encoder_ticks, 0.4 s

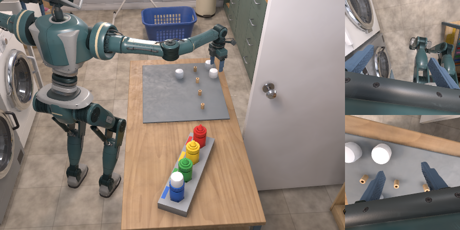R joints 65 87 -63 53 -93 91 9, 321 -722 918, -1 -1 -100, -68 -73 1, 73. L joints 132 87 -99 126 -68 115 -136, 286 366 1077, 1 0 -100, 0 -100 0, 110. Torso joints 353. Base. Camera -1257 -998 2017, 70 23 -68, 32 -95 0
2790,3037,1330,2656,989,3087,2153,73,3553,3040,925,3479,1279,3357,495,110,353,0,0,2048

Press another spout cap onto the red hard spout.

2782,2949,1327,2614,961,3058,2106,73,3553,3041,925,3479,1279,3357,495,110,353,0,0,2048
